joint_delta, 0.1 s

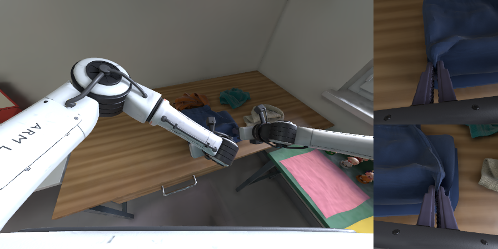R joints 73 63 -101 117 -148 48 -110, 523 -247 860, 62 13 -78, 16 -99 -4, 5. L joints 93 -13 -121 93 59 -83 134, 459 -46 861, 60 20 -78, 31 -95 0, 8. Torso joints 393. Base. Head 0 50. Camera 147 0 1357, 64 0 -77, 0 -100 0

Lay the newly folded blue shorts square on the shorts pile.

R470522496519441492535495 L430508533501439433496499 T504 B500500500
